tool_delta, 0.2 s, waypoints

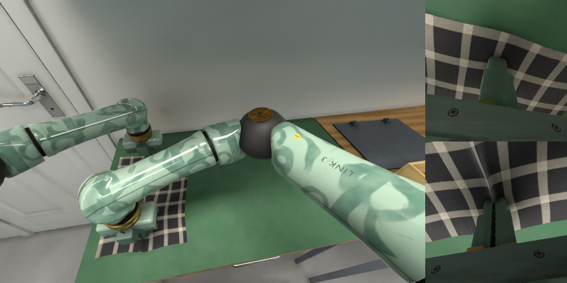R -182 480 133, -1 100 -1, 99 1 17, 2. L -218 480 371, 0 100 0, 98 0 18, 0. Base. Head -10 46. Camera 493, 0 72 70, 100 0 0

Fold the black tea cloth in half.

R500500501500500500498 L500500499500500500500
